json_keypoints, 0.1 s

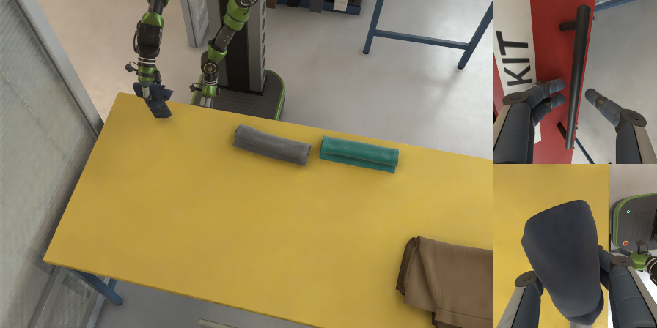R 519 -149 936, 8 -1 -100, -100 5 -8, 2, tips 0 -9 144, 12 10 146, -12 11 146. L 415 -9 679, 82 0 -57, -57 0 -82, 28, tips 0 23 146, 12 -23 146, -12 -21 146. Base. Camera 1441 471 2328, -45 -14 -88, -23 97 -3
{"right": {"points": [509.4, -148.4, 1055.9, 530.4, -149.9, 937.2, 508.4, -148.8, 935.4], "thumb": [0.0, -9.0, 144.3], "index": [11.5, 9.5, 146.1], "middle": [-11.5, 11.1, 146.2]}, "left": {"points": [316.4, -9.2, 748.2, 401.0, -9.0, 659.8, 428.4, -8.8, 699.0], "thumb": [0.0, 23.0, 145.5], "index": [11.5, -22.6, 146.2], "middle": [-11.5, -21.2, 146.5]}, "base": [0.0, 0.0, 0.000]}

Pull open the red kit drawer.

{"right": {"points": [509.7, -148.4, 1055.7, 529.7, -149.9, 937.0, 509.6, -149.0, 935.3], "thumb": [0.0, -7.3, 143.6], "index": [11.5, 8.7, 144.9], "middle": [-11.5, 9.4, 145.9]}, "left": {"points": [316.5, -9.2, 748.3, 403.5, -9.0, 663.4, 426.0, -8.8, 695.5], "thumb": [0.0, 18.0, 145.5], "index": [11.5, -19.2, 146.2], "middle": [-11.5, -17.0, 146.1]}}
